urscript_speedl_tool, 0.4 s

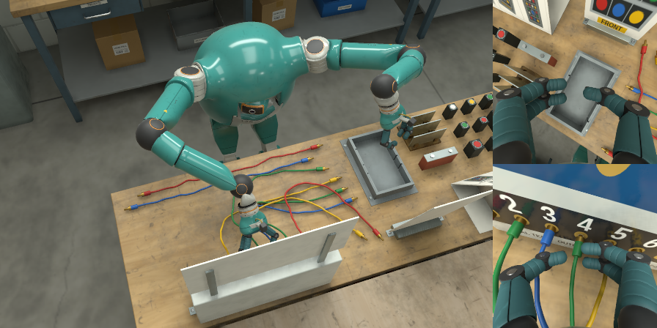R 57 1419 487, 29 66 -69, -84 -17 -52, 19, tips 0 -19 129, 12 16 130, -12 18 130. L 491 1297 828, 40 89 -24, -72 15 -68, 22, tips 0 20 130, 12 -19 131, -12 -19 131. Base. Camera 2390, 0 87 50, 100 0 0

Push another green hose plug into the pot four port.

speedl(in_tool([-0.004, -0.003, -0.005, 0.02, 0.05, -0.02]), a=5) # right
rq_move(213) # right
set_thumb([0.000, 0.000, 0.000]) # right
set_index([0.000, 0.000, 0.000]) # right
set_middle([0.000, 0.000, 0.003]) # right
speedl(in_tool([0.000, 0.000, 0.000, 0.00, 0.00, 0.00]), a=5) # left
rq_move(210) # left
set_thumb([0.000, 0.000, 0.000]) # left
set_index([0.000, 0.000, 0.000]) # left
set_middle([0.000, 0.000, 0.000]) # left
set_base([0.000, 0.000, 0.000])
